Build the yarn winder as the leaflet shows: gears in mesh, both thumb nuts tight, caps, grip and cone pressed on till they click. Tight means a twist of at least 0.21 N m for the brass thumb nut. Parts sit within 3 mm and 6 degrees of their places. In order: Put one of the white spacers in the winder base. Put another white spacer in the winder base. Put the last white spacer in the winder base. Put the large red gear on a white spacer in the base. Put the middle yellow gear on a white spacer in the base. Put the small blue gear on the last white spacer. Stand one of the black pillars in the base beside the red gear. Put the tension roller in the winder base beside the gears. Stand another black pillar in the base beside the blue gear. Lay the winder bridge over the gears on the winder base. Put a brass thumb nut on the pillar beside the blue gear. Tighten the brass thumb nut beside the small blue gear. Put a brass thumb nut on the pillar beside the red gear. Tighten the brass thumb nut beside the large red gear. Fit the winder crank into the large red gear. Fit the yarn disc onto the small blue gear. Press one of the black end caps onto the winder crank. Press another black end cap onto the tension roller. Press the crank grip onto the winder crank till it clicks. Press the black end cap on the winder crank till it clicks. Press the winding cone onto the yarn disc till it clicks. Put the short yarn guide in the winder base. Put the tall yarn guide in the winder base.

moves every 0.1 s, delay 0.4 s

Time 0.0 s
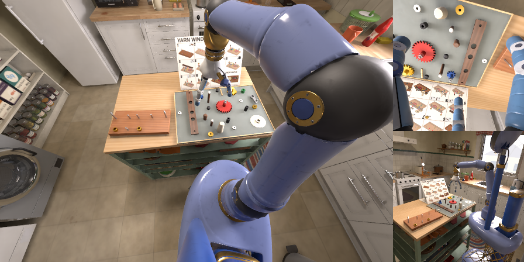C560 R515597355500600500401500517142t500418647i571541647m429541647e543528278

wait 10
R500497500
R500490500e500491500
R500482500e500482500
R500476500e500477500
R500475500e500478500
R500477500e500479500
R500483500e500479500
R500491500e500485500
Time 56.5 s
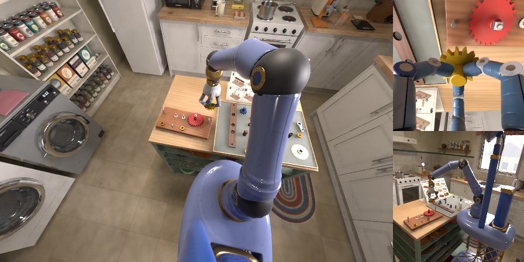C560 R517639374500600500428500569016t500484631i514508632m486508631e541540304

R455524496
R472526498
R487523499
R497513500
hold
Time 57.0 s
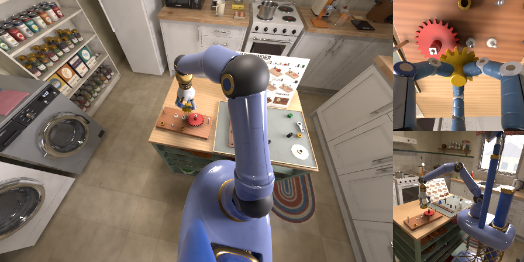C560 R486643371501600500429501570016t500484631i514508632m486508631e527545309

R501500500
hold
R501501500
R501505500500500499500
R501511500501500498500
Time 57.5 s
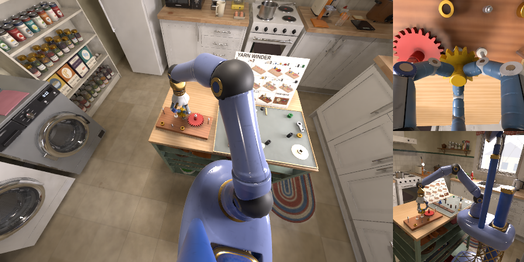C560 R480651371501600500429500570016t500484631i514508632m486508631e522550312

R500512500501500498500
R500511499
R500509500
R501507500
R500503500
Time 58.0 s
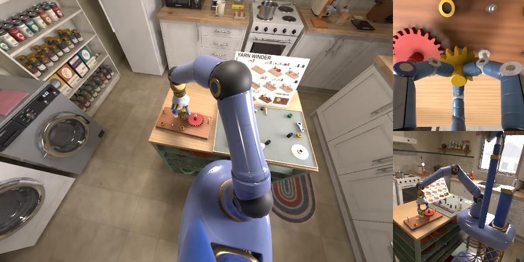C560 R481654371502600501429501570016t500484631i514508632m486508631e522550313

hold
hold
hold
R500504500
R500509500
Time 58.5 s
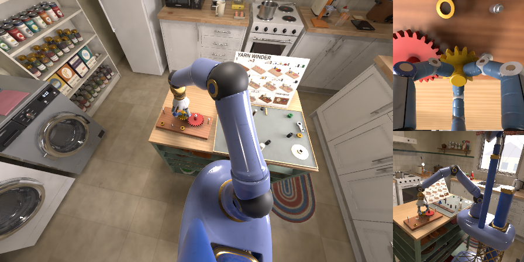C560 R481658371503600501429501570016t500484631i514508632m486508631e520552314

R500512500
R500512500
R500508500
hold
hold
Rt500508495i488493492m512493492
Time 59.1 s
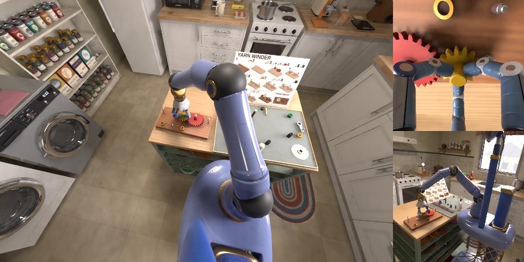C560 R481661371503600501429501570016t500484631i514508632m486508631e520553315

Rt500499500i499500500m501500500
Ri501500500m499500500
Rt500498500i501501500m499501500
Rt500498500i502501500m498501500
Rt500497500i502501500m498502500
Rt500496500i503502500m496502500
Ri503502500m497502500
hold
Rt500499501
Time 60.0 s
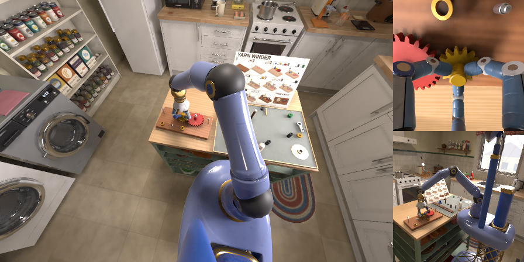C560 R481663371503600501429501570021t500481631i516509632m484509632e519554316

Rm499501501
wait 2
R501490500
R502480500500499500500
R508472501499497502500
R517470503499494503500
R535474506499487502500
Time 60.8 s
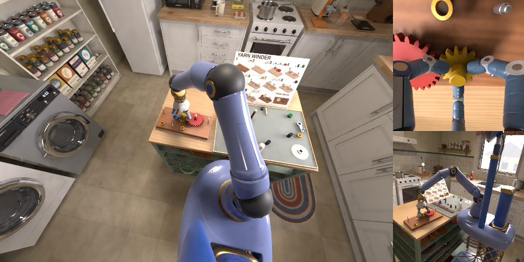C560 R481663371503600501429501570029t500477632i519511632m480511633e519554316

R551482508500481500500
R561492511500477500500
R564498511499476500500
R565502511499476500500
R565503511500476499500
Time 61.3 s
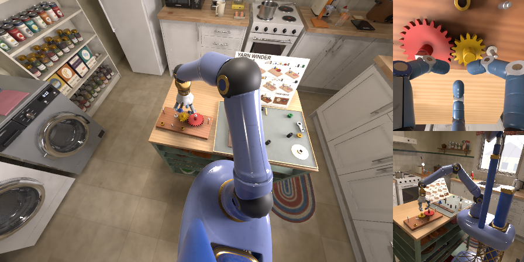C560 R489650372500600500422500562029t500477633i519511632m480511633e527548312

R565504511500476499500
R564504511500476499500
R565504511500476500500
R565504510500476500500
R564503511500476499500
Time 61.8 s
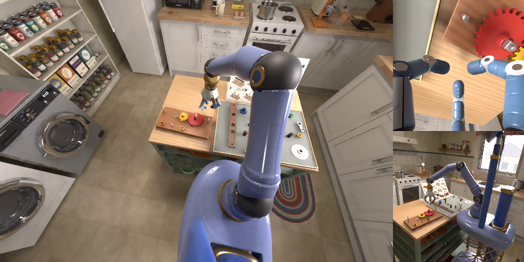C560 R521649378499600500403499525029t500477633i519511632m480511633e545545312

R564505511500475499500
R560507510500477499500
R554508509501480500500
R538509506501486500500
R523510504501491499500
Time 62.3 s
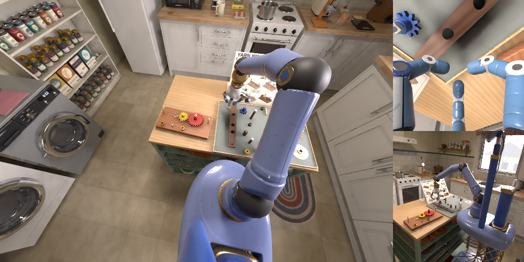C560 R555651384499600500402499481029t500477633i519511632m480511633e563549313

R511507502
hold
hold
R499500500500500500500
hold
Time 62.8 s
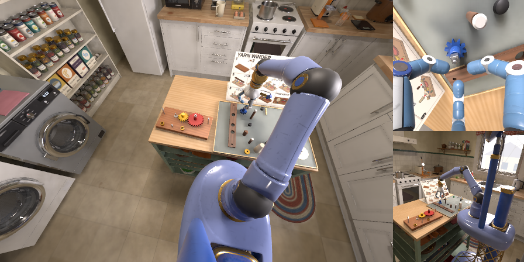C560 R578655388499600500412499452029t500477633i519511632m480511633e576557315

R500501500
R500507500
R499515501
R499524501
R500528500
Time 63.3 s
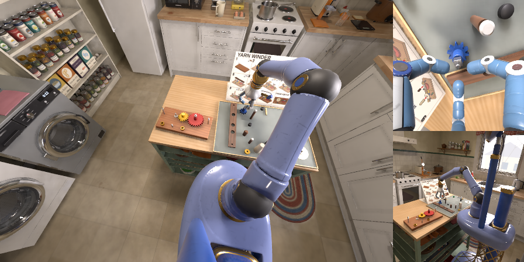C560 R579656389500600500413500451029t500477633i519511632m480511633e576557315

R500525500
R500517500
R500508500
hold
hold
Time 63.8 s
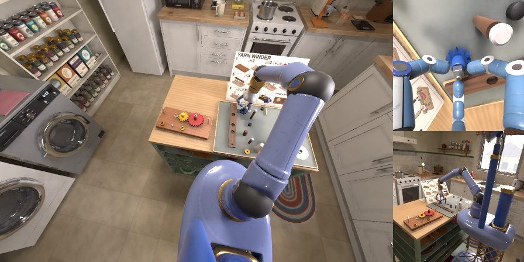C560 R579665389500600500413500451029t500477633i519511632m480511633e577561318

Rt500503500i498499500m503498500
Rt500505500i496498500m504497500
Rt500505500m505497500
Rt500504500i496498500m505497500
Rt500503500i496498500m505498500
Rt500499500i500499500m501500499
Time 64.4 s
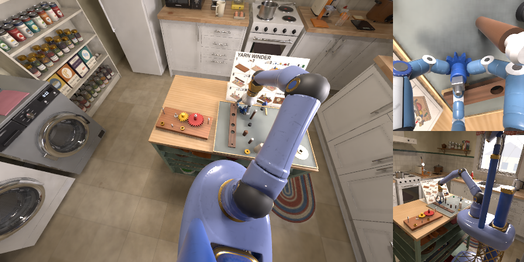C560 R579670389500600500413500451028t500478633i519511632m481511633e578563320

Rt500506496i491495494m509495493
Rt500512491i483490486m517490485
Rt500517487i478488480m522487479
Rt500516489i479488482m521488481
Rt500515489
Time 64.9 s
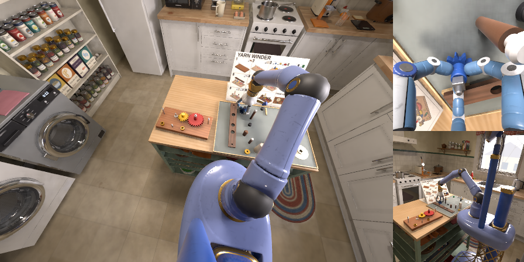C560 R579670389500600500413500451019t500483633i515509633m486508634e578563320

Rm522488481
hold
R500498500
R499491500500501500500
R496482499500502500500
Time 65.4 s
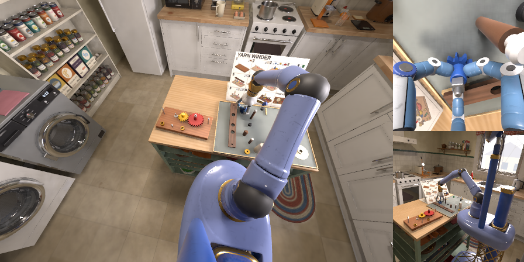C560 R579670389500600500413500451016t500484631i514508631m486507632e578563320

R483474498500507500500
R469470496500512500500
R454473494499518500500
R445479493499522500500
R440487493500524500500
R438491493500524500500
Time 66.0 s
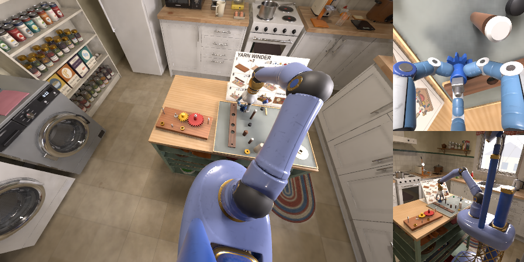C560 R576663389500600500411500455016t500484631i514508631m486507632e575559318

R438492492500524501500
R438493492499525501500
R439493492499525501500
R438493492500525500500
R439493492500524500500
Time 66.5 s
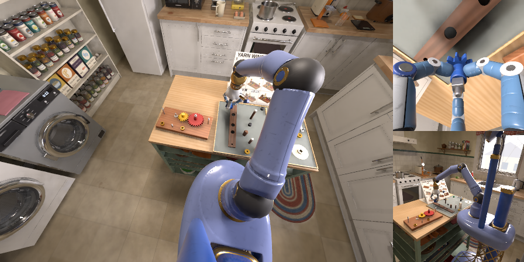C560 R549654385501600500400501492016t500484631i514508631m486507632e559550315

R438493492500524501500
R439493493500525501500
R438493492500525501500
R439494492500525500500
R439496492500524500500
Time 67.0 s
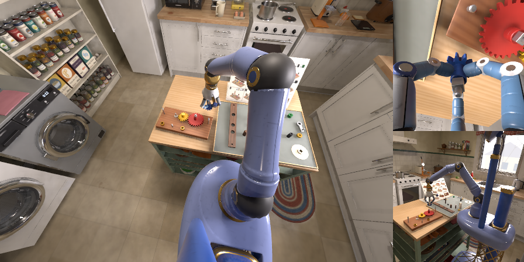C560 R516650380501600500407501536016t500484631i514508631m486507632e541547314

R444500493500522501500
R451504494500520501500
R466509496501514501500
R481511498501508500500
R493508499
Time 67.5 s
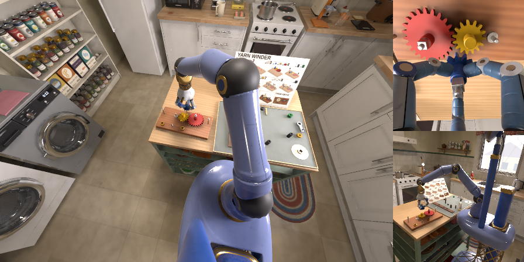C560 R484647376501600500432501573016t500484631i514508631m486507632e524550314

hold
R501500500500500501500i480487481m522489481
hold
R500500500500499500500
R500505500500497499500
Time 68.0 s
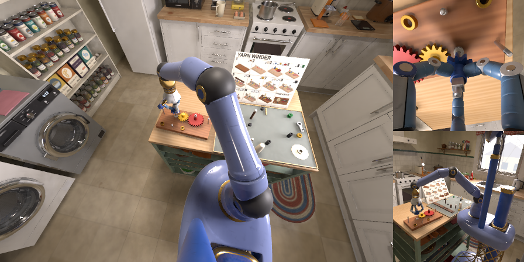C560 R468651374501600500449500586016t500484631i514508631m486507632e514556314

R501510500500495498500
R501512501499496499500
R500511500
R500510500
R500508500
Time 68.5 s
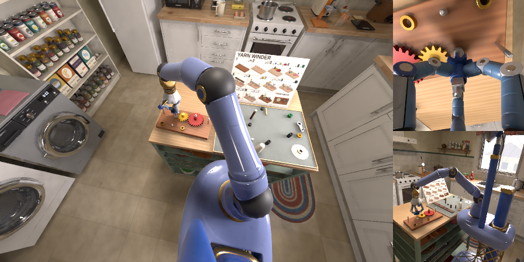C560 R468652374501600500448500585016t500484631i514508631m486507632e514556315

hold
R500501500
hold
hold
R500504500
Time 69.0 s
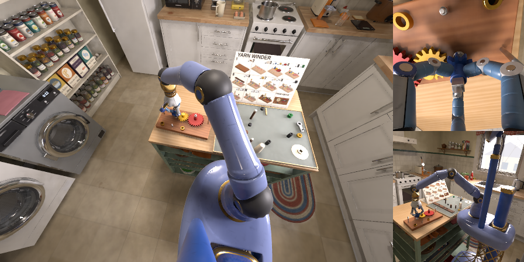C560 R469657374502600499445502583016t500484631i514508631m486507632e513559317

R500509500
R500512500
R500512500
R500508500
hold
hold
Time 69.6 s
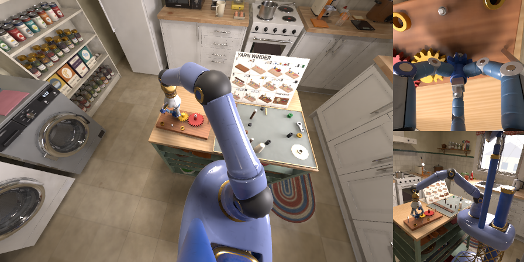C560 R469660374501600499445502583016t500484631i514508631m486507632e512560317

Rt500508495i489492492m512494492
Rt500499500i499500500m501500500
Ri501500500m499500500
Rt500498500i501501500m498501500
Rt500498500i502501500m498501500
Rt500497500i502501500m498502500
Rt500495500i504502500m496503500
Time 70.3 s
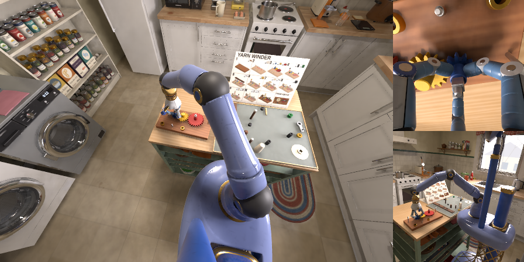C560 R469663374501600499445501583018t500482632i515509632m486507632e512561318

Rt500497500
Rt500498501i503501501
Rm499501501
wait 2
R500489500
R502478499
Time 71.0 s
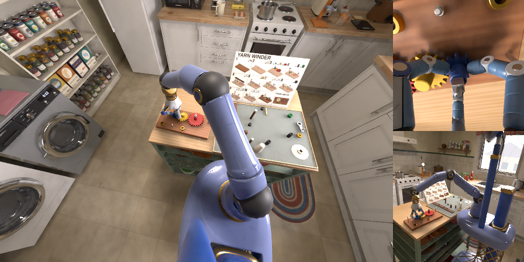C560 R469663374501600499445501583029t500477633i520511633m481511632e512561318

R510464498501500501500
R522458496
R539464492500500501500
R554477489
R564489488
R566498488499499500500
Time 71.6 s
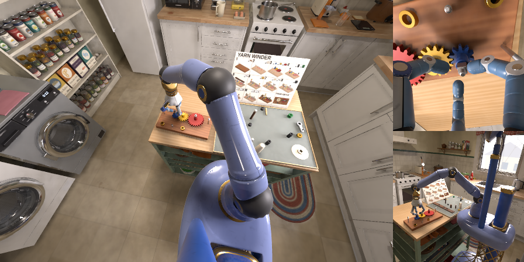C560 R470655374501600500445501583030t500477633i520511633m480511633e514556315

R566503487
R566505487
R565505487
R566505488
R566505488
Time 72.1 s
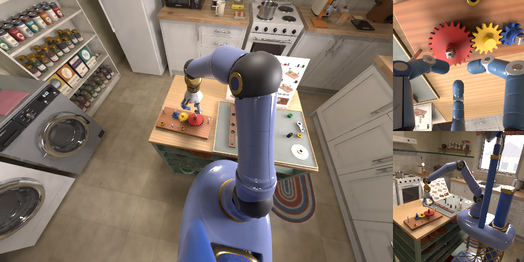C560 R501644369499600501444499583030t500477633i520511633m480511633e530542305

R566505487500499499500
R565505487
R565505487
R565505488
R565505488
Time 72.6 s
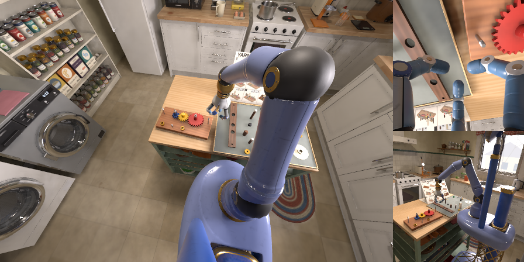C560 R531647363499600500444499583030t500477633i520511633m480511633e544535298

R566505487
R566505487
R565505488
R565505488500499499500
R565505488e524509504
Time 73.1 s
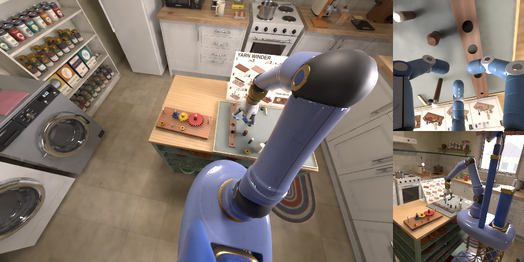C560 R566649357499600500443499582030t500477633i520511633m480511633e556534294

R565505487
R565505487
R565506487
R562508488500500499500
R557509489
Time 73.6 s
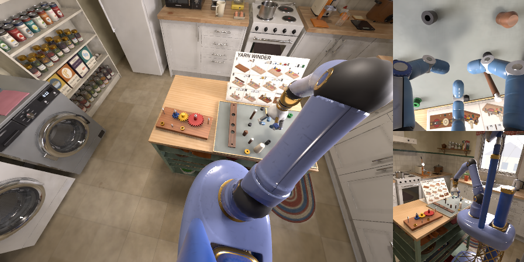C560 R603653350499600500442499582030t500477633i520511633m480511633e569538295

R543511491
R527511495500500499500
R512507498
hold
hold
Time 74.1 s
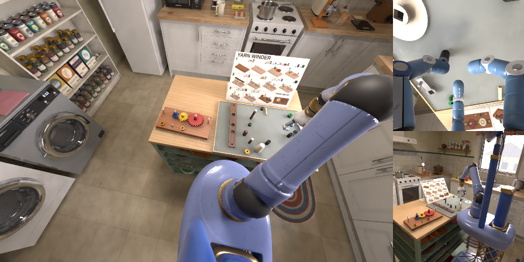C560 R635657344499600500442499582030t500477633i520511633m480511633e585547297

hold
hold
hold
R500506500
R499513500
